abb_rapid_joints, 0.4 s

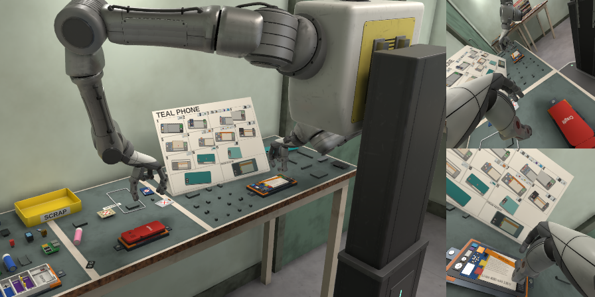R joints 15 50 -77 124 -18 -77 102, 415 -192 58, 8 7 -99, 98 -20 7, 8, tips 17 34 122, 19 68 123, 7 47 80, -11 43 71. L joints 83 64 -146 102 25 24 23, 476 310 97, 0 0 -100, 3 100 0, 63, tips 12 -11 134, 25 -91 135, 6 -90 135, -11 -43 72. Torso joints 898. Base. Camera -518 901 697, 69 -62 -37, -66 -75 2
T_ROB_R: MoveAbsJ [14.5,50.2,-76.8,124.0,-17.7,-77.5,101.9], vmax, fine, tool0;
T_ROB_R: g_MoveTo 8.0;
T_ROB_R: Set_thumb [16.9,33.6,121.9];
T_ROB_R: Set_index [18.6,68.1,123.3];
T_ROB_R: Set_middle [7.1,47.4,80.0];
T_ROB_R: Set_ring [-10.7,43.4,71.1];
T_ROB_L: MoveAbsJ [82.8,63.5,-146.0,102.3,24.9,23.8,22.6], vmax, fine, tool0;
T_ROB_L: g_MoveTo 63.3;
T_ROB_L: Set_thumb [12.1,-11.1,133.8];
T_ROB_L: Set_index [25.4,-90.9,135.5];
T_ROB_L: Set_middle [6.4,-90.4,135.1];
T_ROB_L: Set_ring [-10.6,-43.3,71.6];
Set_torso [898.4];
Set_base [0.0,0.0,0.0];

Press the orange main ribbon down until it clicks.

T_ROB_R: MoveAbsJ [14.8,45.0,-78.2,117.5,-19.5,-77.1,104.3], vmax, fine, tool0;
T_ROB_R: g_MoveTo 8.2;
T_ROB_R: Set_thumb [16.7,33.4,122.0];
T_ROB_R: Set_index [18.3,69.1,123.7];
T_ROB_R: Set_middle [7.1,47.4,80.4];
T_ROB_R: Set_ring [-10.7,43.8,71.2];
T_ROB_L: g_MoveTo 63.7;
T_ROB_L: Set_thumb [11.9,-10.9,133.8];
T_ROB_L: Set_index [25.5,-91.0,135.5];
T_ROB_L: Set_middle [6.4,-90.5,135.1];
T_ROB_L: Set_ring [-10.5,-43.3,72.0];
Set_base [0.1,0.0,0.0];
